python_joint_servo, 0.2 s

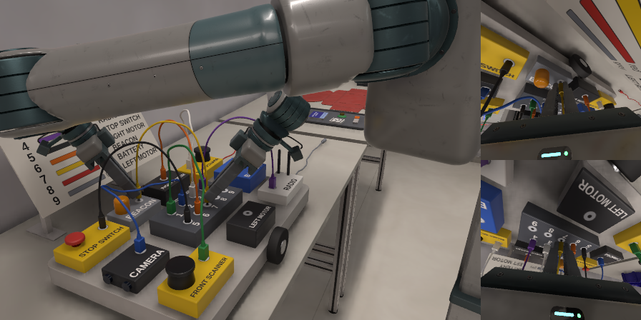R joints 76 1 -111 126 26 -87 99, 439 150 131, 53 35 -77, -56 83 0, 12. L joints 78 44 -95 78 116 -76 -96, 609 237 120, -28 -43 -86, 84 -55 0, 12. Torso joints 831. Base. Camera -98 724 542, 57 -72 -39, -79 -62 0
right.servo_j([1.328, 0.026, -1.934, 2.203, 0.462, -1.521, 1.724])
right.gripper.move(0.012)
left.servo_j([1.359, 0.760, -1.658, 1.367, 2.022, -1.322, -1.667])
left.gripper.move(0.012)
torso.move(0.831)
base.move(0.000, 0.000, 0.000)

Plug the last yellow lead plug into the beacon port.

right.servo_j([1.320, 0.028, -1.940, 2.197, 0.455, -1.515, 1.722])
right.gripper.move(0.000)
left.servo_j([1.350, 0.756, -1.658, 1.361, 2.018, -1.317, -1.671])
left.gripper.move(0.000)
